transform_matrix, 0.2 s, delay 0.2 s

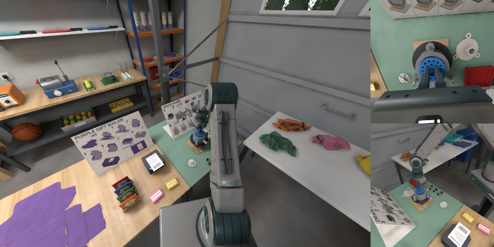R 613 -88 148, 0 0 -100, 47 -88 0, 12. Base. Camera 6 135 821, 72 -13 -68, -18 -98 0
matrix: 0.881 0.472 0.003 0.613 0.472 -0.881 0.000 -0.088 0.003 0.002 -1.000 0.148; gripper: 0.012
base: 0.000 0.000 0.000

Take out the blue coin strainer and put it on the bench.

matrix: 0.881 0.472 0.003 0.581 0.472 -0.881 0.000 -0.045 0.002 0.001 -1.000 0.200; gripper: 0.000
